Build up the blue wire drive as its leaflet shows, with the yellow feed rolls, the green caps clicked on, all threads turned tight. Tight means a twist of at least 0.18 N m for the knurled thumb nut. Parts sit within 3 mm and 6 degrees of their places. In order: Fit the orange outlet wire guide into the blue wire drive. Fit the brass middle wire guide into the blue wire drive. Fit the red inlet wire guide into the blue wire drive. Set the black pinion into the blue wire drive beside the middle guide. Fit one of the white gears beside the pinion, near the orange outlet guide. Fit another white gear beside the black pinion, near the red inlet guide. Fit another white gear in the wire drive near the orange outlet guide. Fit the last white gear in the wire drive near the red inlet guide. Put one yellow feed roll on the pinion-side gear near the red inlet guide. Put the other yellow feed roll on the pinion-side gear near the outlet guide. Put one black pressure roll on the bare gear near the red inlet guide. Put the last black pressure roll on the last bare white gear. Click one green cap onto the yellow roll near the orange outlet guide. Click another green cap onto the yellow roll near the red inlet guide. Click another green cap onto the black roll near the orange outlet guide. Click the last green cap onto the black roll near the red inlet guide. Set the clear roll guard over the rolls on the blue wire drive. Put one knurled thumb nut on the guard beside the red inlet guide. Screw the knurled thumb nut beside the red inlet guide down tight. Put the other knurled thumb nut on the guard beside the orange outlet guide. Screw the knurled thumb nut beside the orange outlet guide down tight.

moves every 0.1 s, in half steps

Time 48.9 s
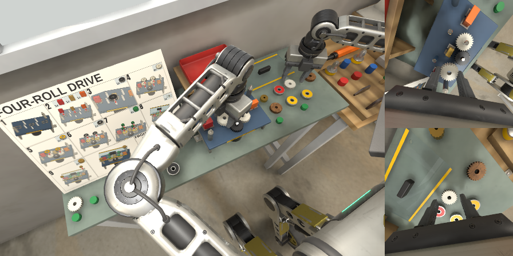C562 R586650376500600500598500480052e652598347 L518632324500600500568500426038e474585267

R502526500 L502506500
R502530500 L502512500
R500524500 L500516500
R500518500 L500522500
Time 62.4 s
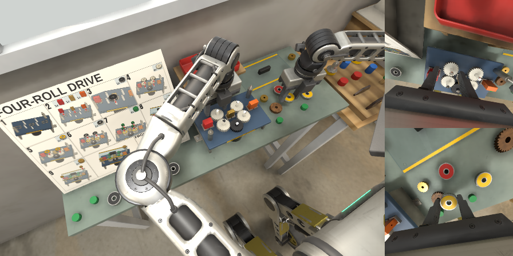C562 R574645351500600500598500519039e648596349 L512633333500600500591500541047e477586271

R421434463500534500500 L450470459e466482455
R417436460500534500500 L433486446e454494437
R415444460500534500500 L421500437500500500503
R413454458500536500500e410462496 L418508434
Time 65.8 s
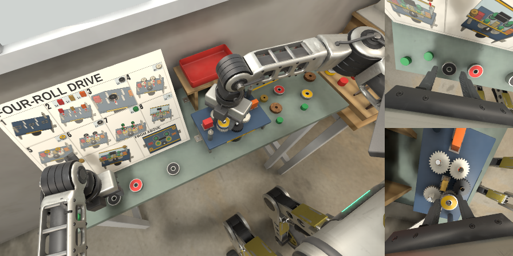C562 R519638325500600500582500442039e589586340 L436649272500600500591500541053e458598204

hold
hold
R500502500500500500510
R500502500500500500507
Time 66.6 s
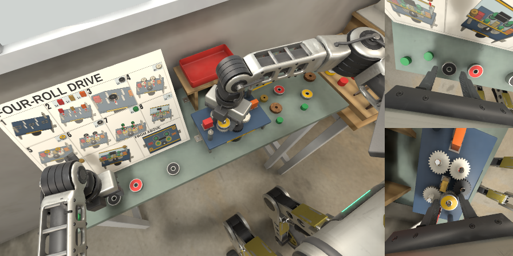C562 R519639325500600500582500442046e589587340 L436650272500600500591500541053e458598204

R502476500
R506458503500502500500
R511446507500504500500
R533452517500512500500
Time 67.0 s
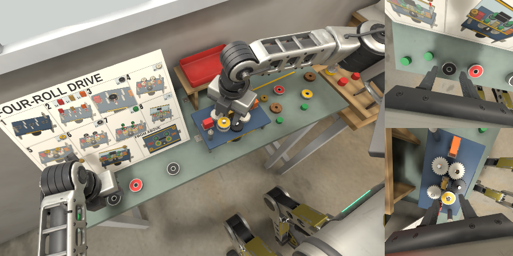C562 R520631325500600500581500441046e590583340 L436650272500600500591500541053e458598204

R558464527500520500503
R581478538500526500500
R594488545500532500500
R598494547500534500500
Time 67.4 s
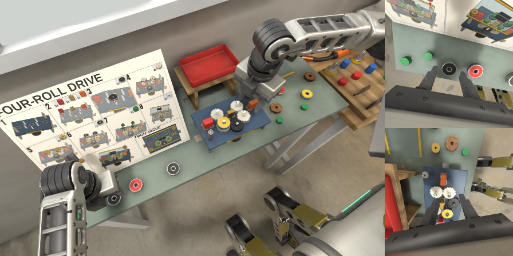C562 R539625334499600500565501424049e607580346 L436650272500600500591500541053e458598204

R598500547500534500500e603498519
R596514545498532498500
R596526545498532498503
R594538545500532498500
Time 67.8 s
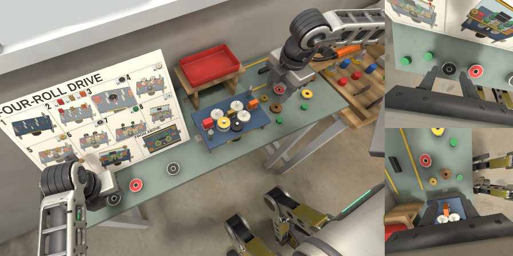C562 R560629344500600500545500411052e629582350 L436650272500600500591500541053e458598204

R592542545500530500500
R590544542500530500500
R590544544500532498500
R590544544500532498500
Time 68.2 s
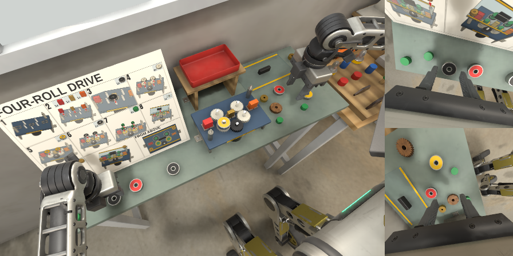C562 R580638354500600500522500403052e650589347 L436650272500600500591500541053e458598204

R589544542500530500500e577522471
R581542538500526500500e571518468
R567538532500522500500
R544530520500516498500 L500500500
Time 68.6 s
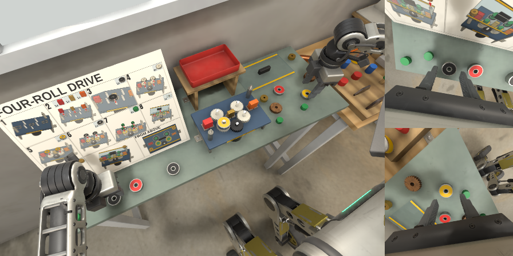C562 R595646361499600500505500400052e665594341 L437649272500600500591500541053e458598204

R521518512500508498500
R508508505
R502504502
R500502500
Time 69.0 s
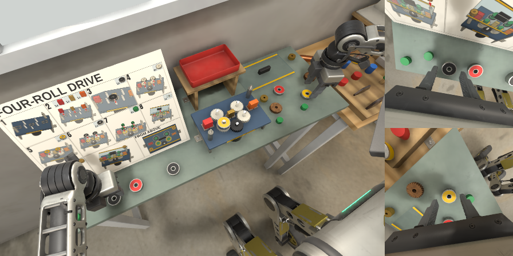C562 R598649363500600500502500400052e667595340 L437649272500600500591500541053e458598204

hold
R500500500
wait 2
R500514498
R502526498
R502532498
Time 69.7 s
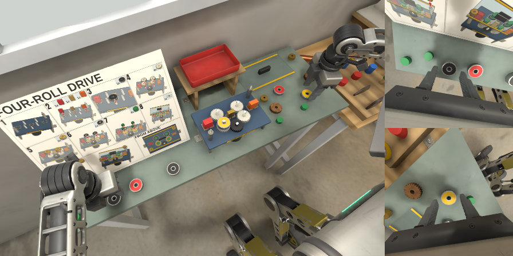C562 R598652363500600500502500400052e667596340 L437649272500600500591500541053e458598204

R500530500
R500520500
R500508500
R500502500
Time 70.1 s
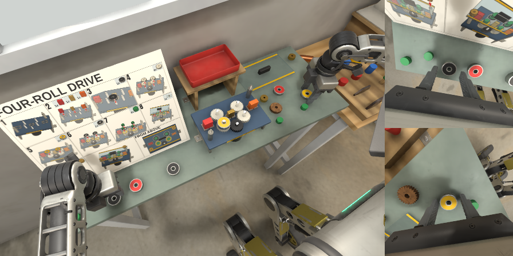C562 R599656363500600500502500400052e667597340 L437649272500600500591500541053e458598204

hold
R500500500500502500460
R500500500500502500460
R500500500500500500463
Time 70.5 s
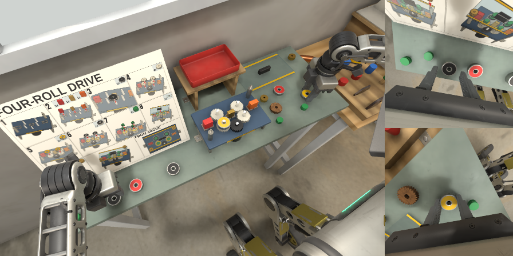C562 R599657363500600500501500400037e667597340 L437649272500600500591500541053e458598204

hold
R498496500
R494488497
R483474492
R465462483500502500500
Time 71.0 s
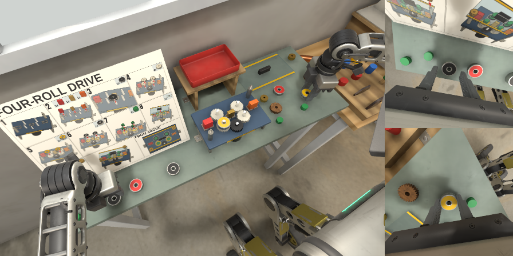C562 R597654362500600500501500400037e666597341 L437649272500600500591500541053e458598204

R444456473 L500500500
R427454465500502500500e443470527
R417454460500504500500
R413456460500506500500
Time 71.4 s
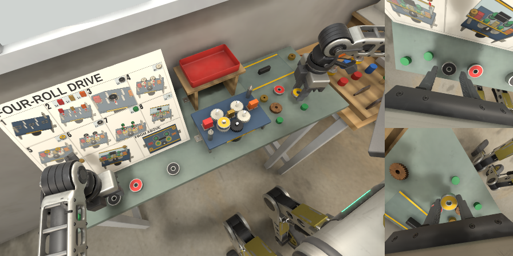C562 R582644355500600500499500400037e654591346 L437649272500600500591500541053e458598204

R411456460
R411458458500504500500
R411460458500504502500
R411462458500504502500
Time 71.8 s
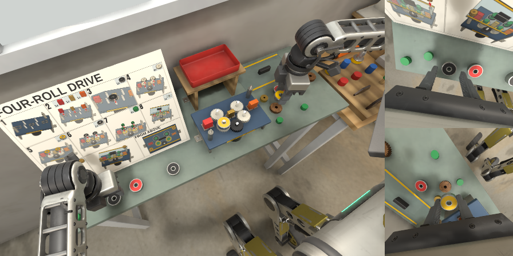C562 R563635345500600500495500400037e634586350 L437649272500600500591500541053e458598204

R410468456500504500500
R408478455500504500500e405474489
R415490460500504502500
R427500467500504502500
